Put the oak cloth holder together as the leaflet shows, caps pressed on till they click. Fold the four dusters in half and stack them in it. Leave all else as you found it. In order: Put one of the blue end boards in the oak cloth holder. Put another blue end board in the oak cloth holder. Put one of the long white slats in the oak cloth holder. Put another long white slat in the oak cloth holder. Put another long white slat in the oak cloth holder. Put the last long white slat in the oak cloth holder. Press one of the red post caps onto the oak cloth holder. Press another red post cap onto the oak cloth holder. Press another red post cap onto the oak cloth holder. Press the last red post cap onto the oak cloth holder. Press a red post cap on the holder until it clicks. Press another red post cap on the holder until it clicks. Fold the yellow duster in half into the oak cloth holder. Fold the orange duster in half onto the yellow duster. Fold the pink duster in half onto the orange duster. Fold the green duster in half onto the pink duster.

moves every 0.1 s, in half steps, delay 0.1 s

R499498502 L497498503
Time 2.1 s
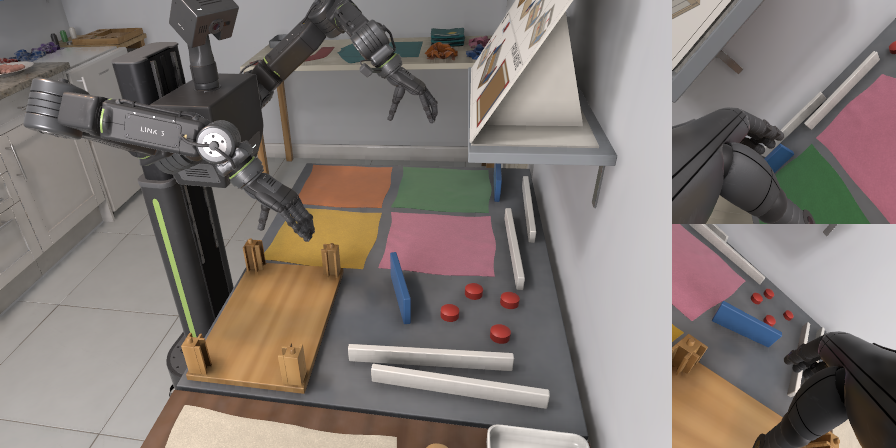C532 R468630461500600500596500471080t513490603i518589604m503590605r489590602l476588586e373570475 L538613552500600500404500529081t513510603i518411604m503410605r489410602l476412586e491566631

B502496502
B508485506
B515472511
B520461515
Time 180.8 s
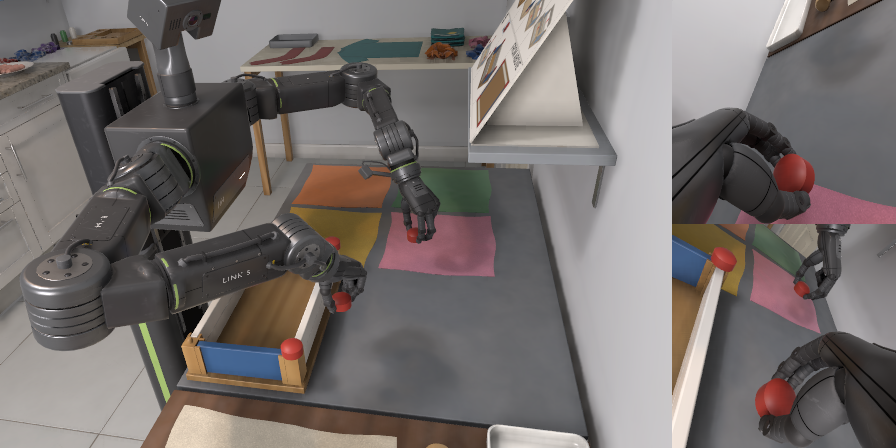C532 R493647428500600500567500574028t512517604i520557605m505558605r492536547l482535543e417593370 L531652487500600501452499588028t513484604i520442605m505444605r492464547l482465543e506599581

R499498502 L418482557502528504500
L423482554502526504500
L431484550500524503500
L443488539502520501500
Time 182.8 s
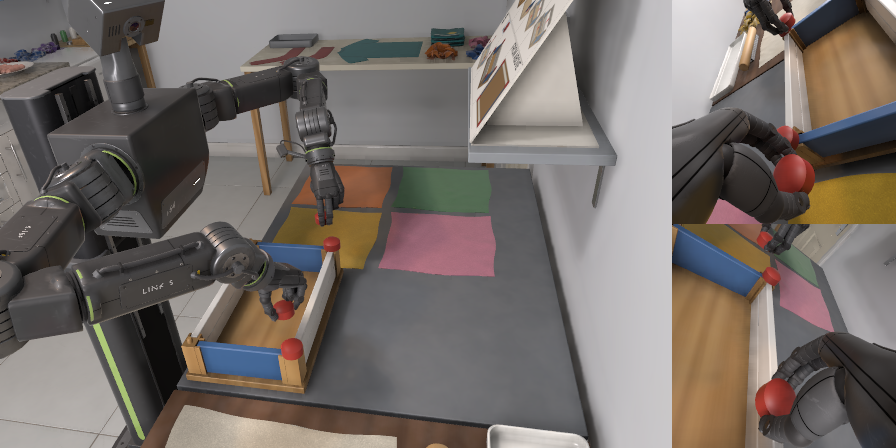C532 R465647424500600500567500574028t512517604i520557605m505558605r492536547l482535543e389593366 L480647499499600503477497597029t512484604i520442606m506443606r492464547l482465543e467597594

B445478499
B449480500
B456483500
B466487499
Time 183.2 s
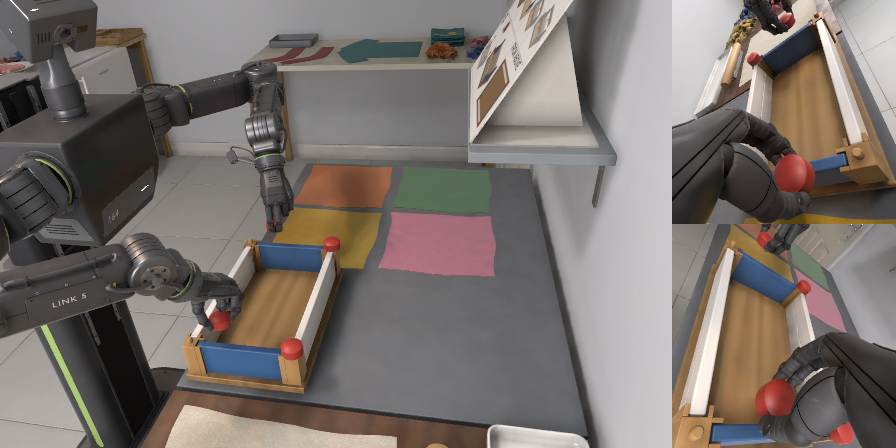C532 R439647420500600500567500574028t512517604i519557605m505558605r492536547l482535543e363593362 L454647494499600503477497597029t513484604i520442606m506443605r492464547l482465543e442597590

B477491499
B488496500
hold
hold
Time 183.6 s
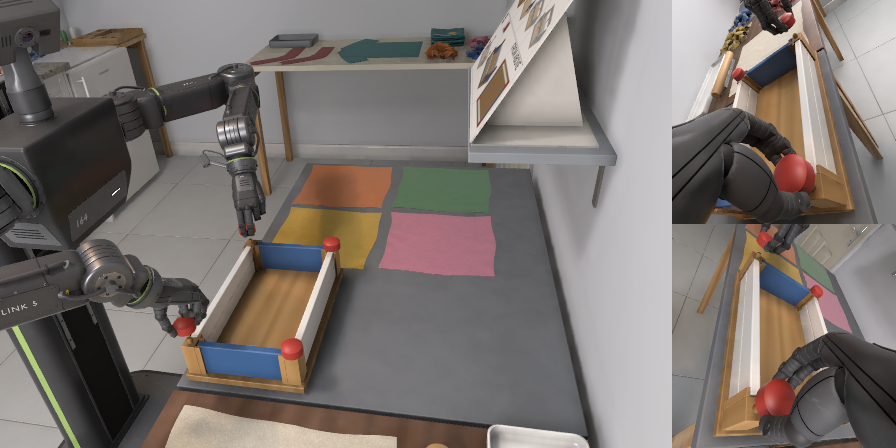C532 R427647418501600500567500574028t512517604i519557605m505558605r492536547l482535543e352593360 L443647493500600503477497597029t513484604i520442606m506443605r492464547l482465543e430597588

hold
hold
hold
hold
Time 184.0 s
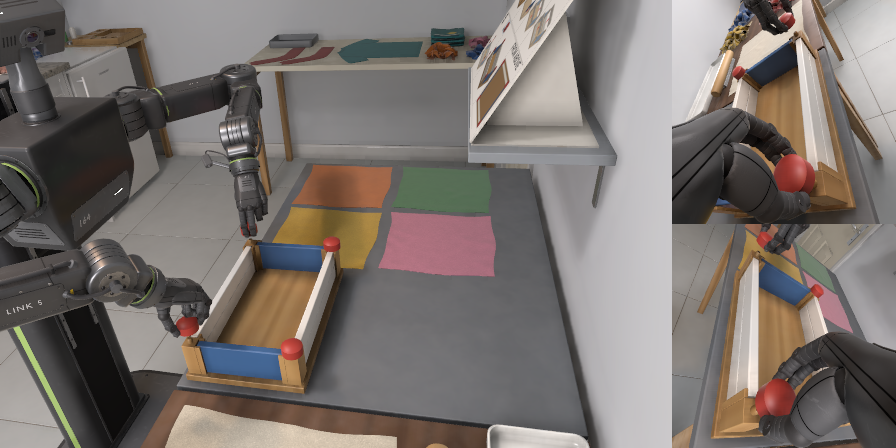C532 R428647418500600500567500574028t512517604i519557605m505558605r492536547l482535543e351593360 L443647493499600503477497597029t513484604i520442606m506443605r492464547l482465543e430597588

hold
hold
R499502502 L499502502t502486497i498507498
R497504500 L499504502
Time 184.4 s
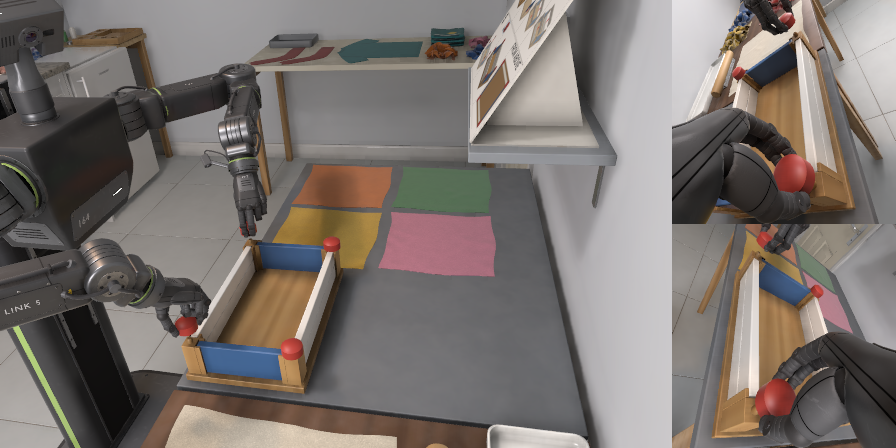C532 R428647418500600500567500574028t512517604i519557605m505558605r492536547l482535543e351593360 L443647493499600503477497597029t513484604i520442606m506443605r492464547l482465543e430597588

R497508500 L499508502
R497510500 L499512502
R499512502498500499500 L499514502499500502500
R497514503 L500514503
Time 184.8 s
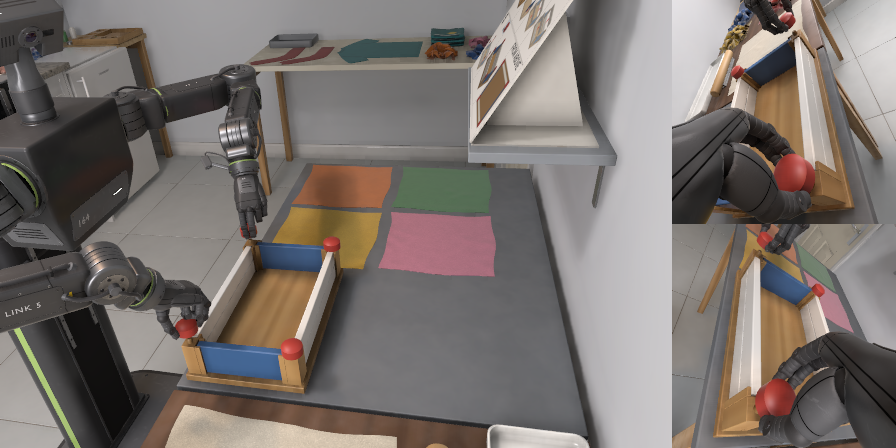C532 R427649418500600500567500574028t512517604i519557605m505558605r492536547l482535543e351593360 L443649493499600503477497597029t514484604i519442605m506443605r492464547l482465543e430598588

R497514503498498499500 L500512503
R497512500 L499512502
R497510500 L499510502498500499500
R497508500 L499508502
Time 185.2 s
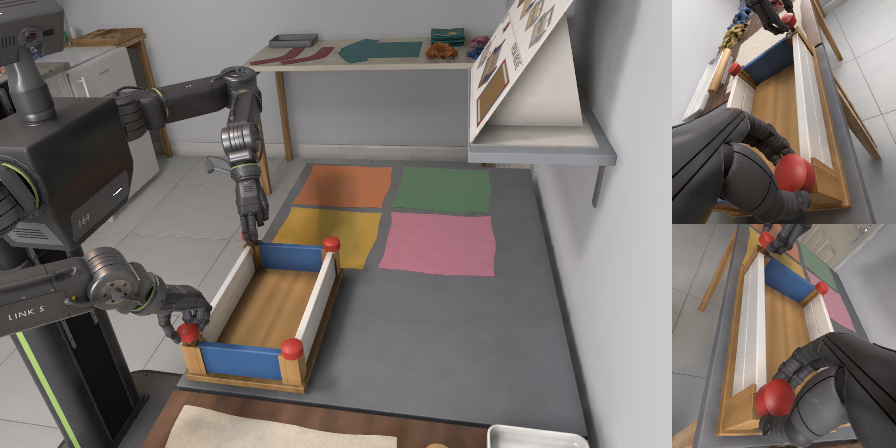C532 R427651418501600499567500575028t512517604i519557605m505558605r492536547l482535543e352593360 L443651493498600503477497597029t514484604i519442605m506443605r492464547l482465543e430599589

R499506502 L499506502
R499506502
R499504502 L499504502t500487497
R499504502 L499506502
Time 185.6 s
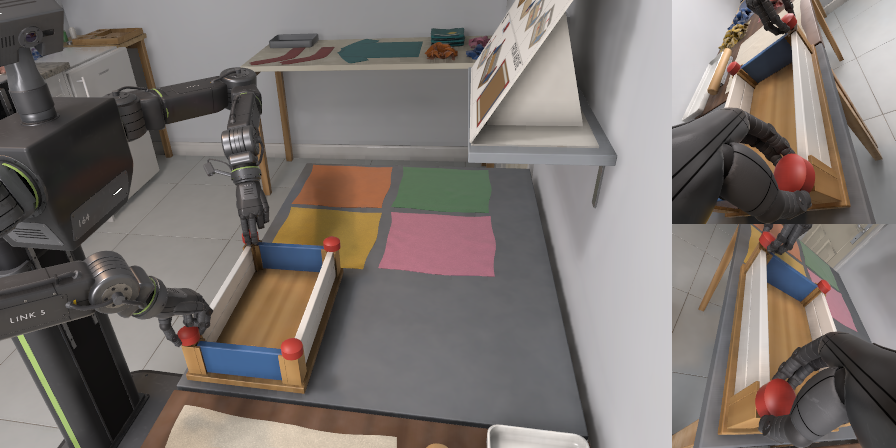C532 R427653418501600499566500575028t512517604i519557605m505558605r492536547l482535543e352594360 L443653493499600502477498597029t514484604i519442605m506443605r492464547l482465543e430600589

R499504502
R499504502 L499504502
hold
L500502500
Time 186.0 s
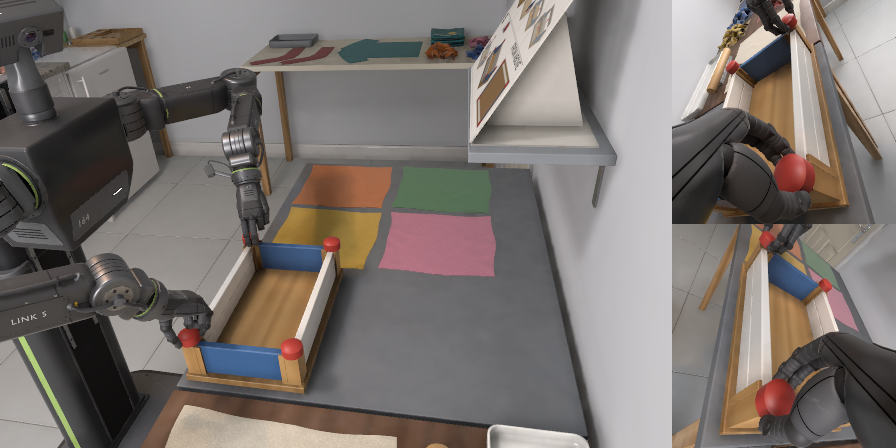C532 R427654418501600499566500575028t512517604i519557605m505557605r492536547l482535543e352594360 L443654493499600502477498597029t514484604i519442605m506443605r492464547l482465543e430601589

R499500502
hold
hold
Rt502528491i499485495m500487494r500500501l500500501 L499500502t500479495i499510497m499509496r500500501
R499500502t504540483i498479492m500481491 Lt501469490i499516495m499514494
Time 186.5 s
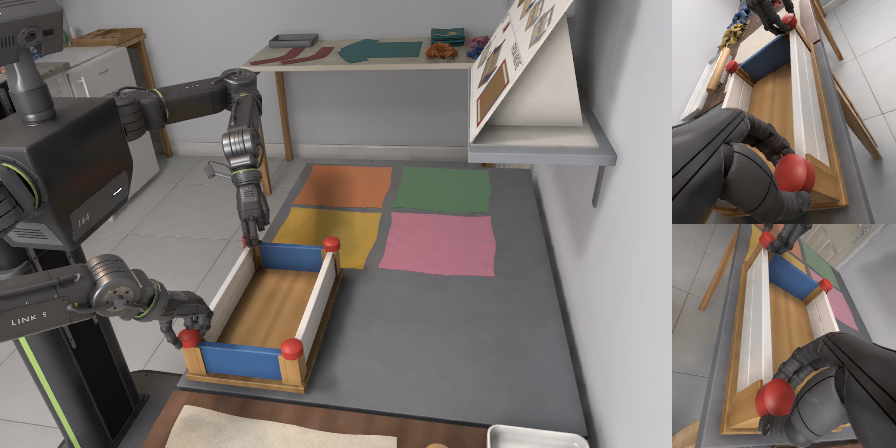C532 R427654418501600499566500575028t512517604i519557605m505557605r492536547l482535543e353594360 L444654493499600502477498597029t514484604i519442605m506443605r492464547l482465543e430601589

R499502502t504541482m499480490 L499502502t502463485i498519493m499517492
R499504502t505542481i497478491m499479490r500501500 L499504502t501469489i498515495m500513494r499499500
R499504502t507541481l500500499 L499504502
R500504500 L499506502t503466487i498517494m500515493
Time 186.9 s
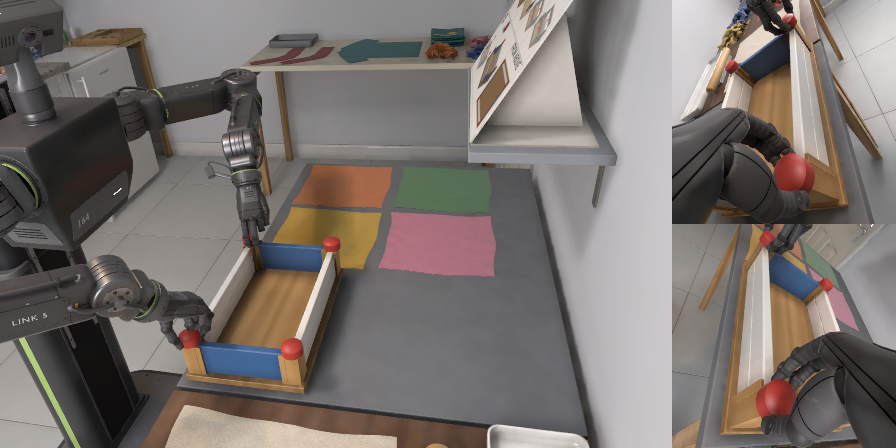C532 R427654418501600499566500575026t510518604i520556605m504556604r492536548l482535544e353594360 L443654493499600502477498597027t513483604i520443605m505444605r492464548l482465543e430601589

R497506500t510542480i494481492 L499508502t503463484i498520493m499517492
R497508500 Lt504459481i497521492m499519491
Rt513542480 L499510502i497521492r500500499
R500510500 L500512500t505460481
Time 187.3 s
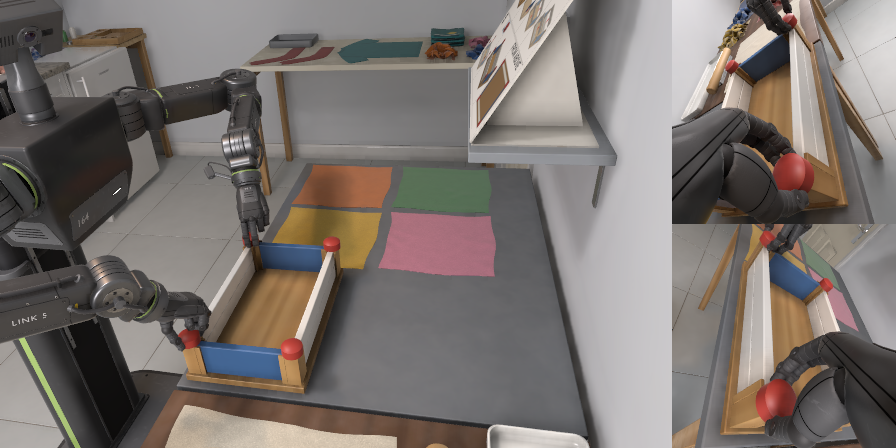C532 R427655418502600499566500575026t507518604i520555604m509557604r492536547l481535543e353594360 L443655493499600502477498597026t512482604i520443605m505444605r491464547l482465543e430601589

R500512500 L500512500i498522492
Rt514543480i498480492 L500514500
R500514497
L500516500
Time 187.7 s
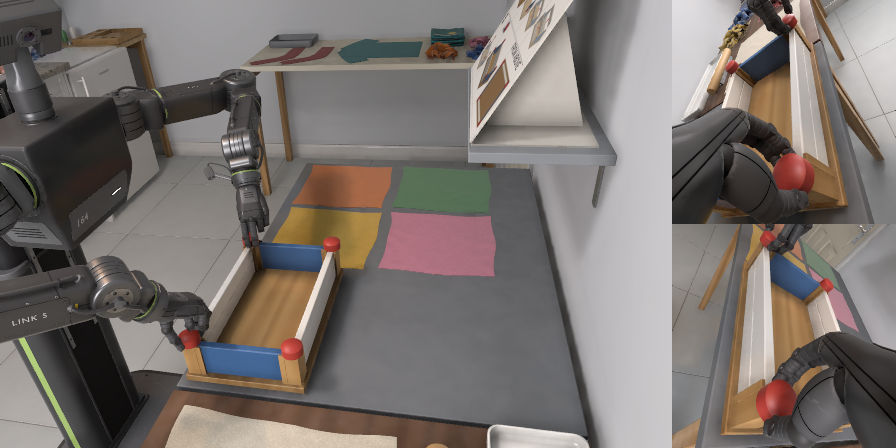C532 R427655418502600499566500575026t508517604i519555604m509557604r492536547l481535543e353594360 L443655493500600501477499597026t512482604i520443605m505445604r491464547l482465543e430601589

R498516499t514543479m495478489
Rt509543480i496481493m495480492
hold
hold
hold
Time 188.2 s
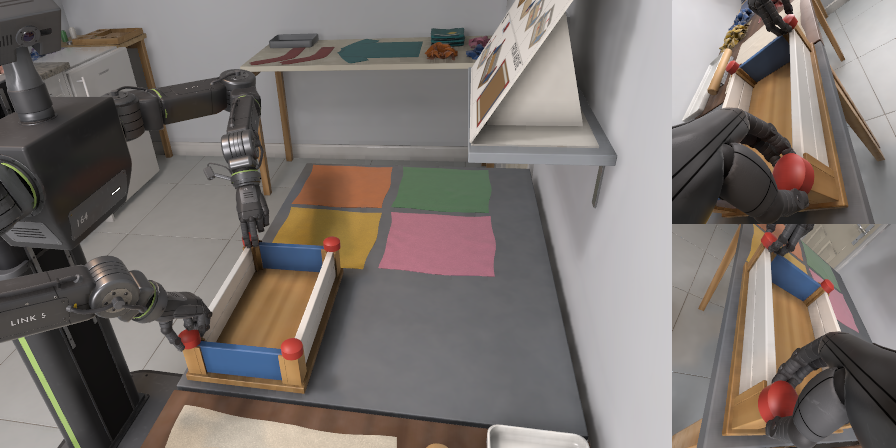C532 R427655419502600499566499575025t506518604i519555604m504557604r492536547l481535543e353594360 L443655493500600501477499597026t512482604i520444605m505445604r491464547l482465543e430602589

R504514495t511540483i499482494m500482493r500500499l500501500 Lt505462483i497519493m500517492
R504512495t510532488i499486495m501486495 L500514500t504469489i498514495m500513495
R503510497t508524493i499490497m501490497 L500510500t503477494i499510497m500509497
R501508498t507518496i498494498m501493498 L499508502t502484496i499507498m500506498
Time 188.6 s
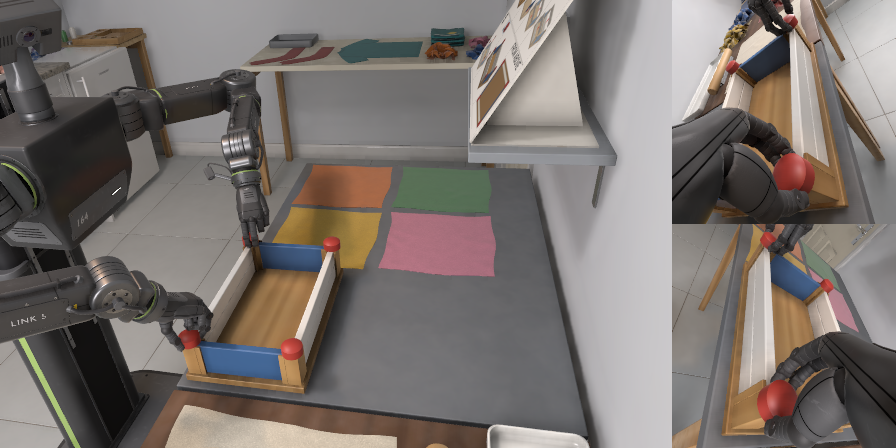C532 R427655418502600499566499575026t507517604i521555605m504556604r492536547l481535542e353594360 L443655493500600501477499597026t512483604i520444605m505445604r491464547l482465543e430602589

R501504498t506514497i499496499m500495499 L499506502t501488498i499505499m500504499
R501502498t505512499i499497500m500497500 L499502502t501490499i499504500m500503500
R501500498t504510499i499497500m500497500 L499500502t500492499i499503500m500502500
R498498499t503508499i499497500m500498500r500500501l501499501 L499500502t500493499r500500501
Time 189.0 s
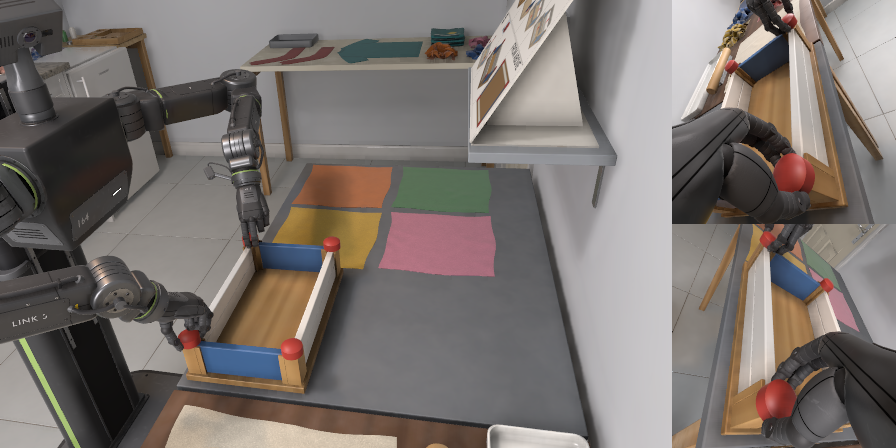C532 R427655418501600499566500575028t509516604i520556605m505557604r492536547l481536542e353594360 L443655493499600502477498597028t513484604i520442605m505444604r491464547l482465543e430601589

R498498499t502507499i500498500r500499502 L500498500t500494499i499503499m500502500l500500501
R500498500l501499502 Lt500495499r500501502l501501502
R500496500t501506499r500499502 L499496502m500502500r500501502
Rt501505499i499498499m500498499r500499502l500499502 L499496502t500495500i500502500m500501500r500501502l501501502
R499494502r500499502 L499496502t500496500r500501502l500500502
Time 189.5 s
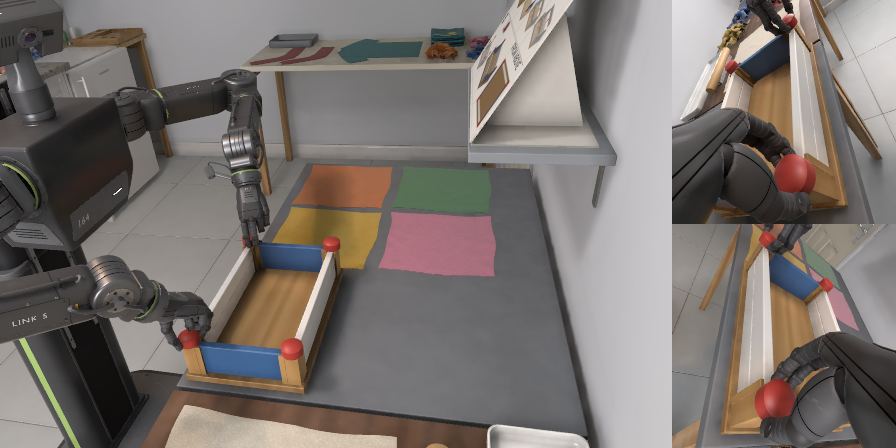C532 R427654418501600499566500575029t510516604i521557606m505558605r492535549l482534544e353594360 L443654493499600502477498597030t513485604i520442605m505443605r491465549l482466544e430601589

Rl500500502 L499494502l500500502
Rt501505500r500500501 Lt499496499
Rr500500501l501500501 Lm500502499r500500501
R499496502
hold
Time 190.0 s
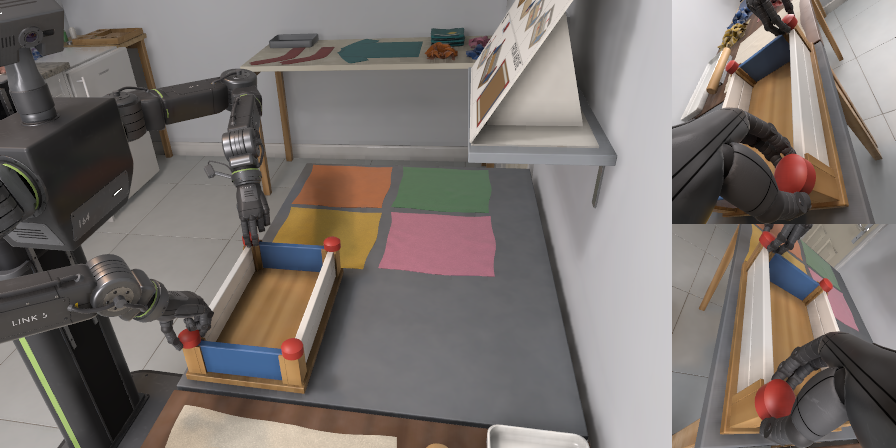C532 R427654418501600499566500575029t510516605i520558605m505558605r492535551l482534547e352594360 L444654493499600502477498597030t513485604i520441606m505443605r491465551l482466547e430601589

Rr500500501 Lr500500501
hold
Rl500500501
hold
R497498500
R497500500 L499500502
R499502502 L499502502
R499502502 L499502502
hold
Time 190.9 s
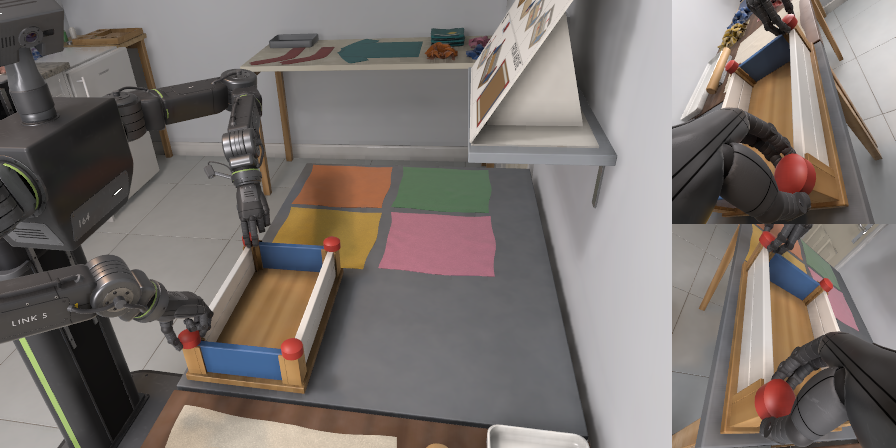C532 R427654418501600499566500575029t510516605i520558605m505558605r492535552l482534548e352594360 L443654493499600502477498597030t513485604i520441606m505443605r491465552l482466547e430601589

hold
Rt500502500i500499500m500499500 L499500502t500498500i500501500m500501500
Rt501500500i500501500m500500501 Lt500501500i500499500m500500501
Rt500499500m500501500 Lm500499500
Rt500498500i500502500m500502500 Lt500502500i500498500m500498500
Rt500498500i500502500m500503500 Lt500502500i500498500m500497500
Rt500497500i500503500m500504500 Lt500503500i500497500m500496500
Rt501493500i500512500m500509500r500500501l500500501 Lt500508500i500490500m500487500r500500501l500500501
Rt502494500i499514500m500509500r500500502 Lt500506500m500484500r500500502
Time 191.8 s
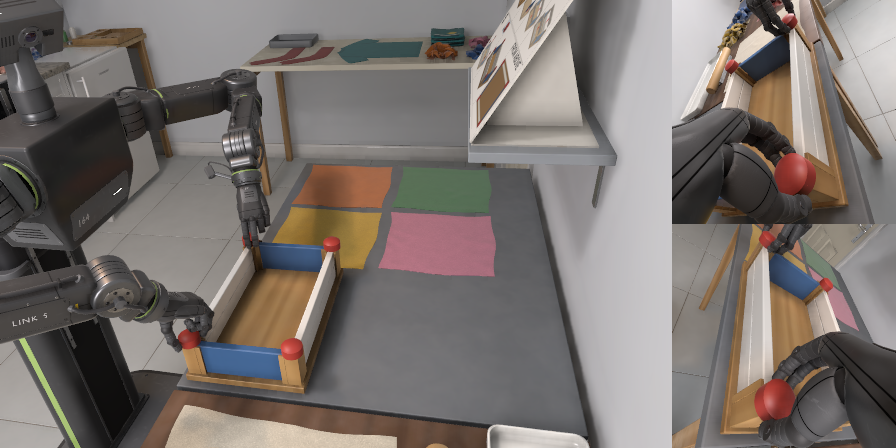C532 R427655418501600499566500575035t510513605i520560605m505561605r492535552l482534548e353594360 L443654493499600502477498597035t513487604i520439606m505441605r491465552l482466547e430601589

Rt502496500i499509500m500507500l500500501 Lt500503500m500490500r500501502l500500501
Ri500503500l500500501 Lm500497500r500500502l500500501
Ri500499500r500500501 Lm500502500l500500501
Rt501500500 Lr500500501l500500501
Lm500501500
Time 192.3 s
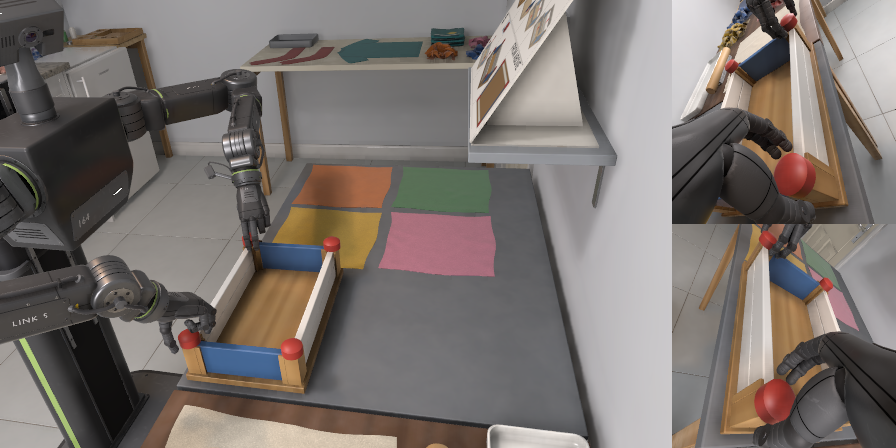C532 R427655418501600499566500575050t512507605i520571605m505570605r492535554l482534549e353594360 L443654493499600502477498597051t512492604i521430606m505428605r492466554l482466548e430601589

Rr500499501l500499501
hold
Ll501500501
hold
hold
Ll500501500
Ll500501500
L498500499
Ll500500501
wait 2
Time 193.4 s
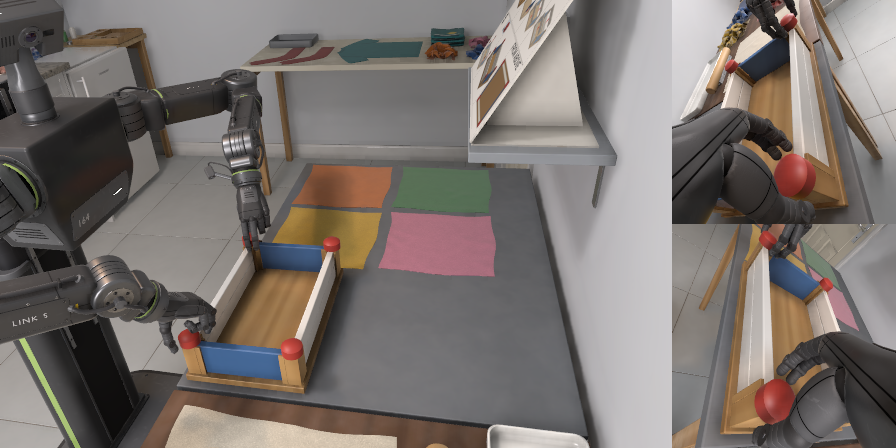C532 R427655418501600499566500575050t513507605i520571605m505570605r492534556l482533550e353594360 L443655493499600502477498597050t512492605i521430606m505429605r492466555l482467550e430601588

R499490502 L499492502
R499480502 L499480502
R499466502 L499466502
R497458500 L497458500
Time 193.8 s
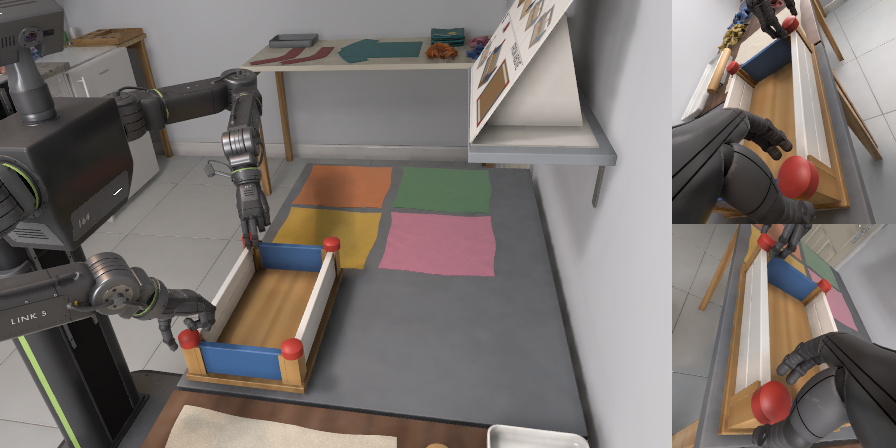C532 R427653418501600499566500575050t513507605i520571605m505570605r492534556l482533550e352594360 L444653493499600502477498597050t512492605i521430606m505429605r492466555l482467550e430601589

R497456500 L497458500
R497462500 L497462500
R499470502 L499470502
R500478500 L499478502
